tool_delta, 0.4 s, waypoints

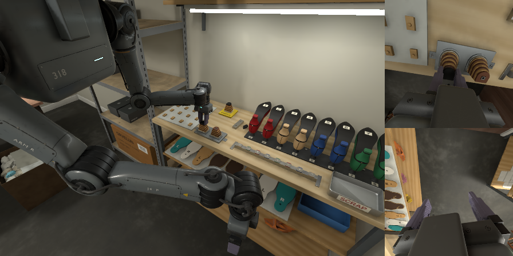R 110 584 263, 0 100 0, -36 0 -93, 94. L 43 616 911, -1 100 -1, 79 0 -61, 29. Base. Camera 699, -2 59 81, 100 4 0

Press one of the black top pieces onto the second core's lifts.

R500501500 L500500507500502500471 B500500500
